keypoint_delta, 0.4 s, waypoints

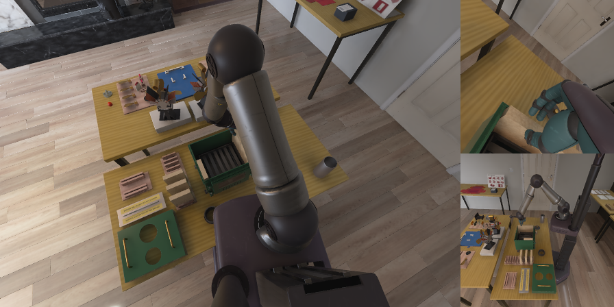R 40 744 505, 2 100 -2, 91 -1 42, 20, tips 15 27 125, 24 63 125, 6 62 125, -10 43 56, -22 42 51. Base. Camera 981, 0 88 47, 100 0 0

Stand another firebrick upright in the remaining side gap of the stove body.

R439459465505500485498499520t500498500i500506500m500506500r500498505l501497505 B500501500
